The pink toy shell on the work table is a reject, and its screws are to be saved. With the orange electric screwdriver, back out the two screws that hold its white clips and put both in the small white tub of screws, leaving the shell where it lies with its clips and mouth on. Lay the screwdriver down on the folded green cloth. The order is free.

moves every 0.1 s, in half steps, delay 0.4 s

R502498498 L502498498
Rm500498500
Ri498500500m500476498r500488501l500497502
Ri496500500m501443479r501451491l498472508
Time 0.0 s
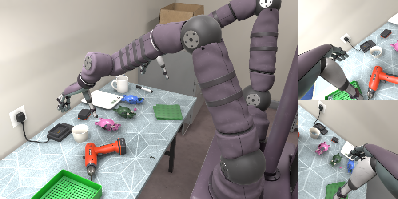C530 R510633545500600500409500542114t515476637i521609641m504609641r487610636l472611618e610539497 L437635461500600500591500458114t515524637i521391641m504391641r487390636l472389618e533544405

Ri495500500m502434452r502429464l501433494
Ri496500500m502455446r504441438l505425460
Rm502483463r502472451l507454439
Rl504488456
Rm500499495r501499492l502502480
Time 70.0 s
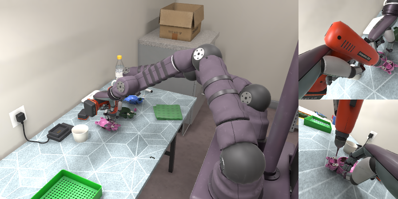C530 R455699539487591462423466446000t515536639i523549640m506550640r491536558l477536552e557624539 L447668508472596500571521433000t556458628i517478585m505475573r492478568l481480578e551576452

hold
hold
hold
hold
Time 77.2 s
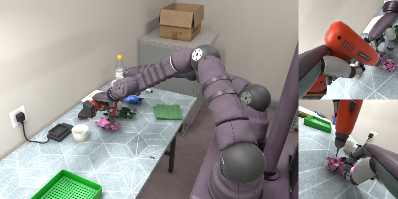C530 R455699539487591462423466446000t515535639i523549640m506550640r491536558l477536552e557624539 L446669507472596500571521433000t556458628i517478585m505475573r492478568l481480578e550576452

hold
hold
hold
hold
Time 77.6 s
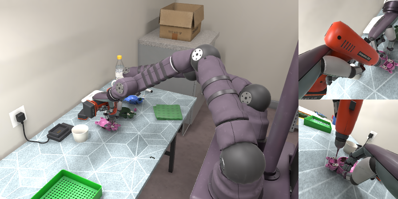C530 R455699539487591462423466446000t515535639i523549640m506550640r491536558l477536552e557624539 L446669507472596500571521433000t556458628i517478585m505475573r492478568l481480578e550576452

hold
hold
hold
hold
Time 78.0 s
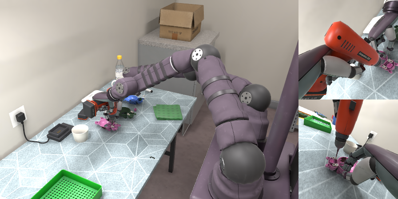C530 R455699539487591462423466446000t515535639i523549640m506550640r491536558l477536552e557624539 L446669507472596500571521433000t556458628i517478585m505475573r492478568l481480578e550576452

hold
hold
hold
hold
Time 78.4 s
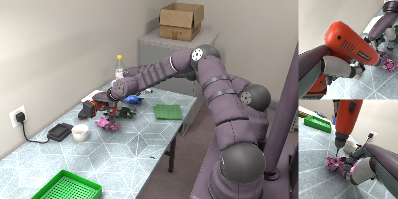C530 R455699539487591462423466446000t515535639i523549640m506550640r491536558l477536552e557624539 L446669507472596500571521433000t556458628i517478585m505475573r492478568l481480578e550576452

hold
hold
hold
hold
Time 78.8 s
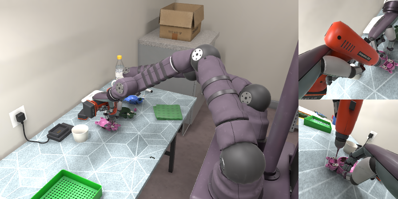C530 R455699539487591462423466446000t515535639i523549640m506550640r491536558l477536552e557624539 L446669507472596500571521433000t556458628i517478585m505475573r492478568l481480578e550576452

hold
hold
hold
hold
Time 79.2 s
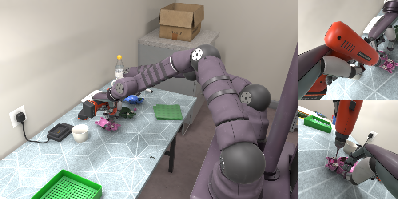C530 R455699539487591462423466446000t515535639i523549640m506550640r491536558l477536552e557624539 L446669507472596500571521433000t556458628i517478585m505475573r492478568l481480578e550576452

hold
hold
hold
hold
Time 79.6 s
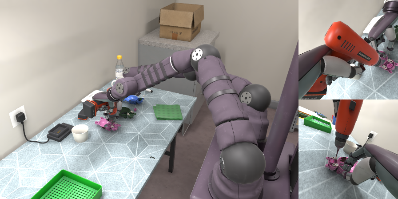C530 R455699539487591462423466446000t515535639i523549640m506550640r491536558l477536552e557624539 L446669507472596500571521433000t556458628i517478585m505475573r492478568l481480578e550576452

hold
hold
hold
hold
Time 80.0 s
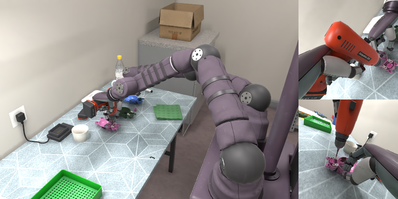C530 R455699539487591462423466446000t515535639i523549640m506550640r491536558l477536552e557624539 L446669507472596500571521433000t556458628i517478585m505475573r492478568l481480578e550576452

hold
hold
hold
hold
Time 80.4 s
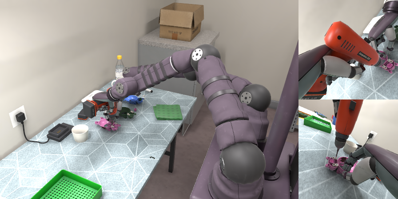C530 R455699539487591462423466446000t515535639i523549640m506550640r491536558l477536552e557624539 L446669507472596500571521433000t556458628i517478585m505475573r492478568l481480578e550576452

hold
hold
hold
hold
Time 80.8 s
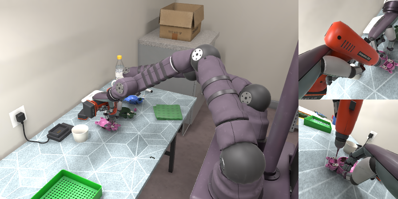C530 R455699539487591462423466446000t515535639i523549640m506550640r491536558l477536552e557624539 L446669507472596500571521433000t556458628i517478585m505475573r492478568l481480578e550576452

hold
hold
hold
hold
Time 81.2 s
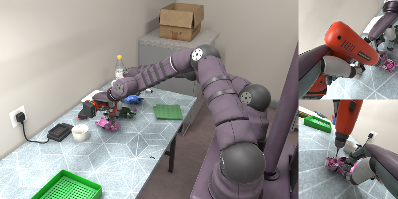C530 R455699539487591462423466446000t515535639i523549640m506550640r491536558l477536552e557624539 L446669507472596500571521433000t556458628i517478585m505475573r492478568l481480578e550576452

hold
hold
hold
hold
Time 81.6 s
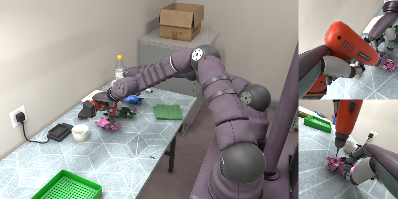C530 R455699539487591462423466446000t515535639i523549640m506550640r491536558l477536552e557624539 L446669507472596500571521433000t556458628i517478585m505475573r492478568l481480578e550576452

L500492498
hold
hold
hold
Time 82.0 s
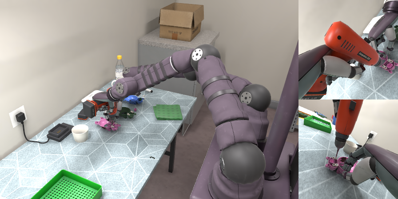C530 R455699539487591462423466446000t515535639i523549640m506550640r491536558l477536552e557624539 L446669507472596500571521433000t556458628i517478585m505475573r492478568l481480578e550576452

hold
hold
hold
hold
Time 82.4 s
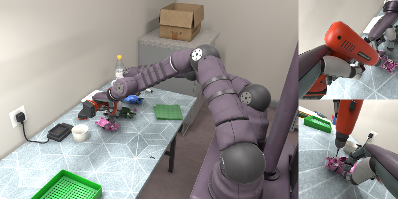C530 R455699539487591462423466446000t515535639i523549640m506550640r491536558l477536552e557624539 L446669507472596500571521433000t556458628i517478585m505475573r492478568l481480578e550576452

hold
hold
hold
hold
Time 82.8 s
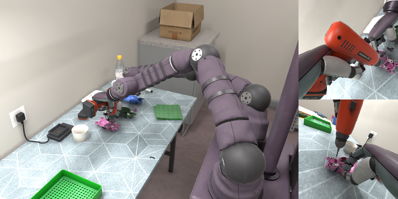C530 R455699539487591462423466446000t515535639i523549640m506550640r491536558l477536552e557624539 L446669507472596500571521433000t556458628i517478585m505475573r492478568l481480578e549576452

hold
hold
hold
hold
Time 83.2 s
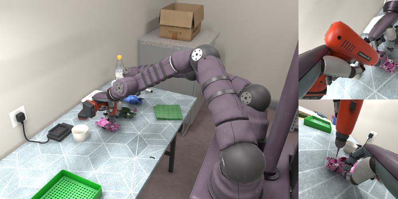C530 R455699539487591462423466446000t515535639i523549640m506550640r491536558l477536552e557624539 L446669507472596500571521433000t556458628i517478585m505475573r492478568l481480578e549576452

hold
hold
hold
hold
